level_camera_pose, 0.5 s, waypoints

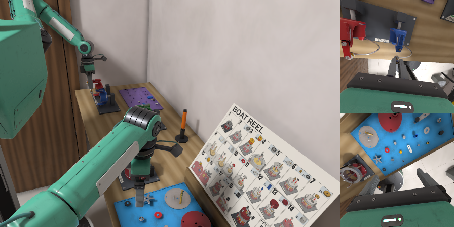R -43 537 506, 0 100 0, 6 0 -100, 110. L -392 597 1261, 8 98 -19, 41 -21 -89, 8. Base. Camera 1536, 4 50 86, 100 -8 0
R489634377500600500506500400110 L402649565508598481541479411008 B500500500

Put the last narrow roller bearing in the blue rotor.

L402651565508598482541481411000
